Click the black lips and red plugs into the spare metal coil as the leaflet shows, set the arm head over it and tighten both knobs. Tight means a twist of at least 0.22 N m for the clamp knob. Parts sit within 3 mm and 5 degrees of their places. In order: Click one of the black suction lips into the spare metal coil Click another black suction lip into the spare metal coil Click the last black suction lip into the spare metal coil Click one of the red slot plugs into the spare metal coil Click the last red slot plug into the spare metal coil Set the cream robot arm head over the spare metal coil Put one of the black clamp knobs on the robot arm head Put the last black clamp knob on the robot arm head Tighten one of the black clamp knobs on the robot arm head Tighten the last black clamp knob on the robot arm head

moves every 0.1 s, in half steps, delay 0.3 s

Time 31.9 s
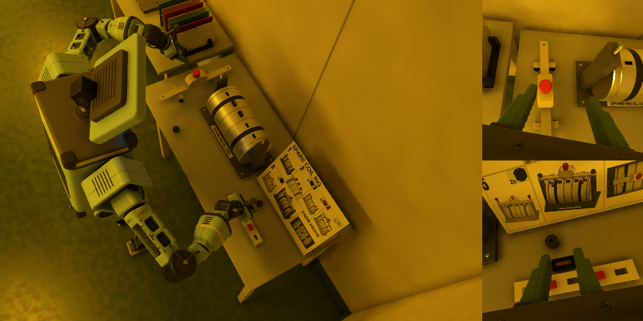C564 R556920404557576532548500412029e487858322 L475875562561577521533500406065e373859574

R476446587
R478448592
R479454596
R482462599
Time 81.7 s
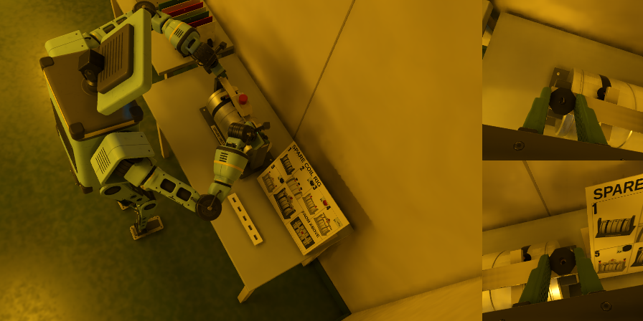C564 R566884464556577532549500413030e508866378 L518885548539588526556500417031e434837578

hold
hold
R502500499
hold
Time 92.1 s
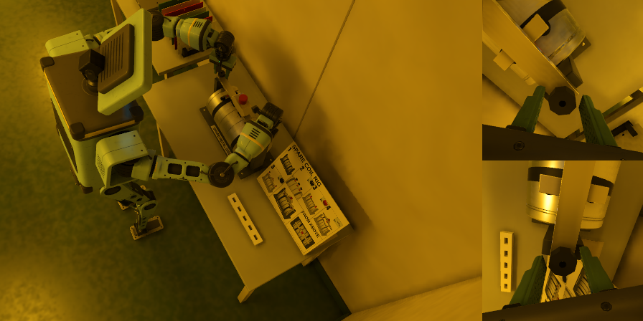C564 R565888464500600500545500590044e518851405 L517887548500600500402500522046e443838566

R500498500500398500500e503488495 L500498500500398500500
R499500498500398500500 L500500500502396499500
R500500500499398498500 L500500500502396499500
R500500500499396498500 L500498500499398498500
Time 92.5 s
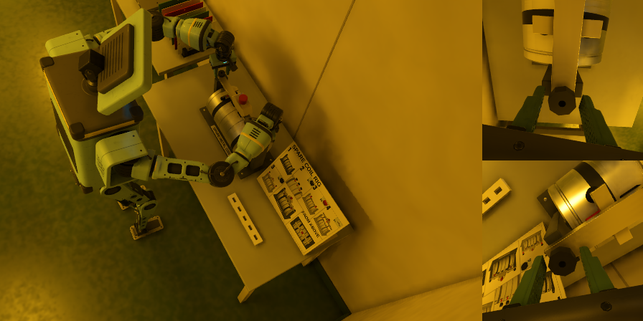C564 R565889464500600500468500595044e518850404 L517887548500600500416500447046e443838566

R500500500498396501500 L501500502499398498500
R500500500498398501500e500488500 L501502502500398500500
R501500502500398500500 L500500500500396500500
R500498500500396500500 L499500498500396500500
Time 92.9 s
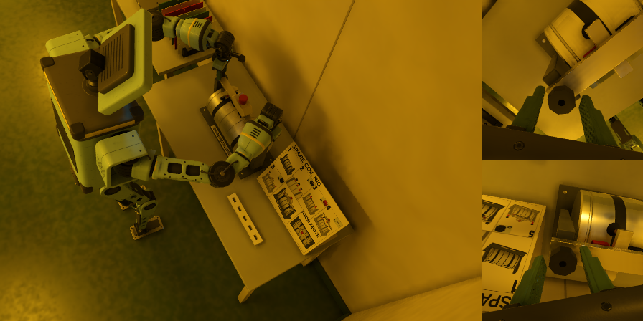C564 R565889464500600500410500544044e518849404 L517887548500600500478500402046e443838567

R498502501500396500500 L500502500500396500500
R500500500500398500500 L500500500500398500500
R502500499500396500500 L500498500500396500500
R500500500500398500500e501490498 L500500500500398500500
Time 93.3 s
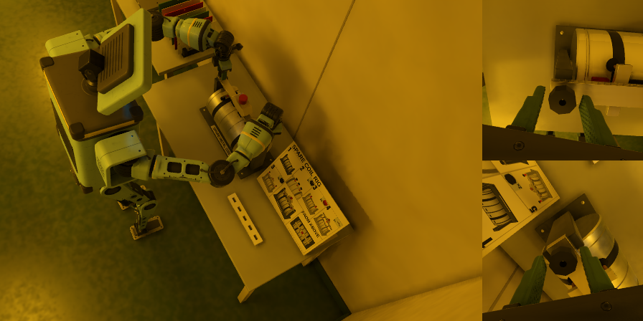C564 R565889464500600500405500468044e518847404 L517888548500600500553500415046e443839566

R500500500500398500500 L500500500500398500500
R499500498500398500500 L500500500500398500500
R500500500500398500500 L500500500500398500500
R500500500500396500500 L500500500500396500500
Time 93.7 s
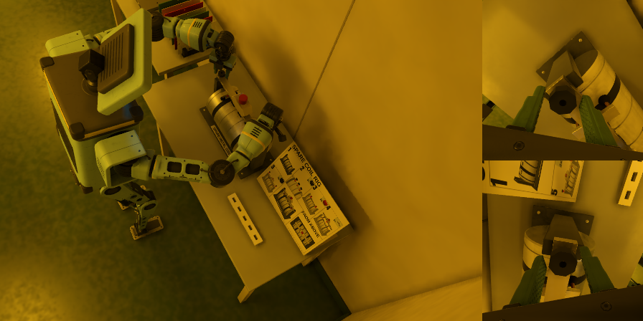C564 R565889464500600500456500410044e518846403 L517888548500600500598500478046e443839566

R500500500500402500500 L500500500500402500500
R500500500500440500500e501492496 L500500500500440500500
hold
hold
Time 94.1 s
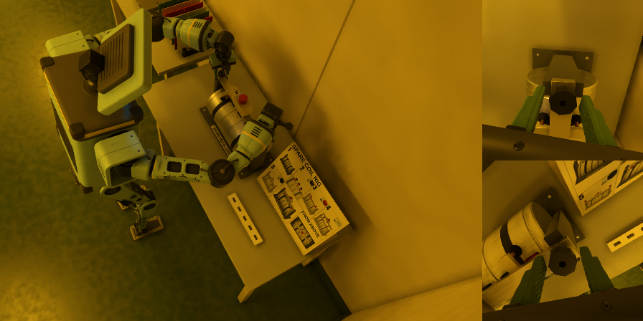C564 R565889464500600500532500405044e518845403 L517888548500600500585500553046e443839566

hold
R500500500500500500460 L500500500500500500460
R500500500500500500460 L500500500500500500460
R500500500500500500462 L500500500500500500461
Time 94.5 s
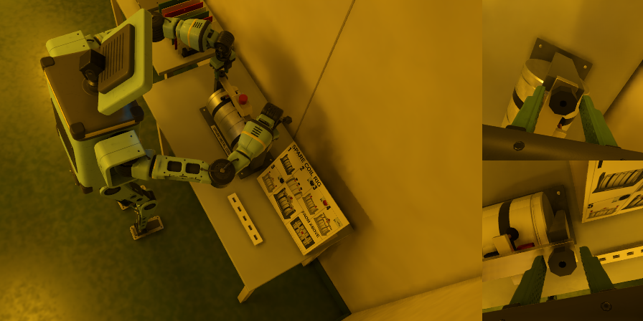C564 R565888464500600500547500412044e519844403 L517887548500600500574500567046e443839567

hold
R500500500500508500500 L499500498500508500500
R500500500500544500500 L499500498500544500500
R500500500500582500500 L499500498500582500500
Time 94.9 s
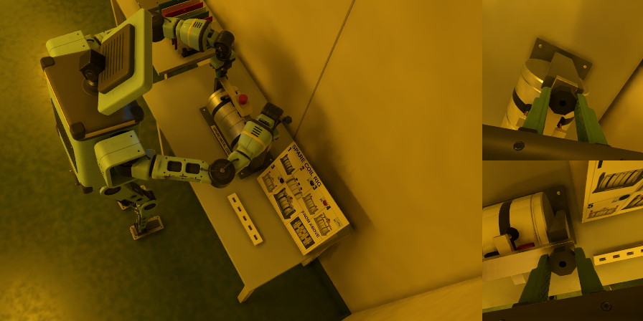C564 R565889464500600500547500412030e519844403 L517888548500600500574500567031e443839567

R500500500500600500500 L499500498500600500500
R500500500500602500500 L499500498500606500500
R500500500500600500500e498500501 L499500498500604500500
R500500500500602500500 L499500498500604500500
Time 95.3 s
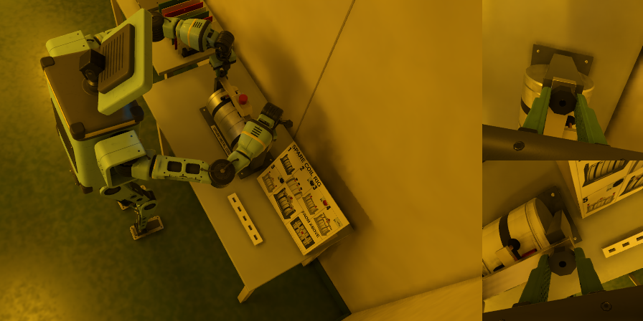C564 R565889464500600500507500400030e519846403 L517888548500600500595500531031e443839567

R500500500500602500500 L499500498500604500500
R500500500500604500500 L499500498501604502500
R500500500500604500500 L499500498501604502500
R500500500500604500500e500502500 L499500498500604500500
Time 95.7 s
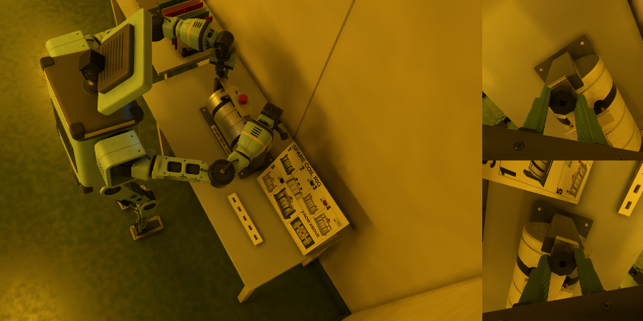C564 R565889464500600500443500418030e518846403 L517888548500600500593500464031e443839567

R500500500500602500500 L500500500500604500500
R500500500500602500500 L500500500500604500500
R500500500500604500500 L500500500500604500500
R500500500500604500500 L500500500500604500500
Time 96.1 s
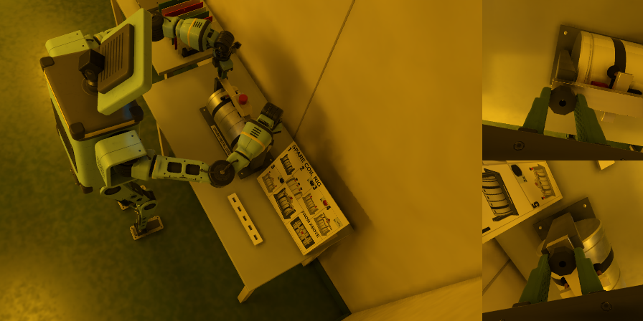C564 R565889464500600500400500491030e518847404 L517888548500600500531500405031e443838567

R500500500500604500500e500502500 L499500498500604500500
R500500500500602500500 L500500500500602500500
R500500500500602500500 L500500500500604500500
R500500500500602500500 L500500500500604500500
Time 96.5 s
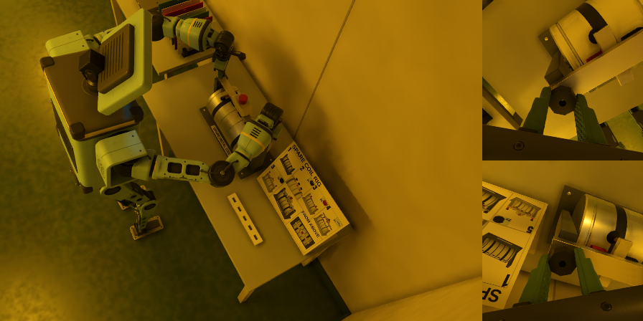C564 R565889464500600500418500557030e518849404 L517888548500600500463500407031e443838567

R500500500500602500500 L500500500500602500500
R500500500500602500500e498504501 L500500500500604500500
R500500500500602500500 L500500500500602500500
R500500500500604500500 L500500500500604500500
